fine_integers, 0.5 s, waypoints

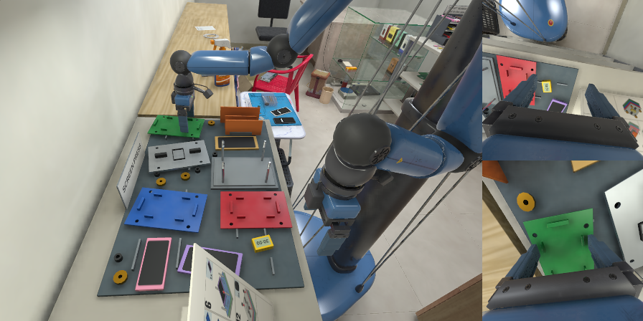R 593 -255 48, 0 0 -100, 12 99 0, 94. L 269 282 162, 0 0 -100, 0 100 0, 94. Base. Camera 470 555 593, -9 -73 -68, -100 6 6
59310,-25537,4793,1919,31331,26,9400,26875,28245,16152,-8,31409,-3,9400,0,0,0

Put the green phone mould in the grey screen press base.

59343,-25595,3755,1787,31403,-32,9400,26876,28240,16174,-9,31409,-2,9400,-21,-68,-7
